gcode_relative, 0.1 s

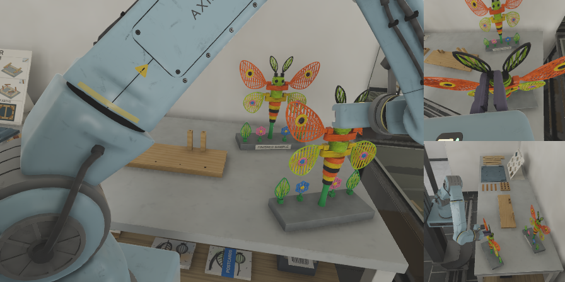R 442 -393 270, 87 35 -35, 37 -93 0, 9. Base. Camera -126 -196 464, 88 13 -45, 16 -99 4

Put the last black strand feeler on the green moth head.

G91 G1 X-0.1 Y-0.3 Z-3.3 A0.0 B0.0 C0.0 S8.3
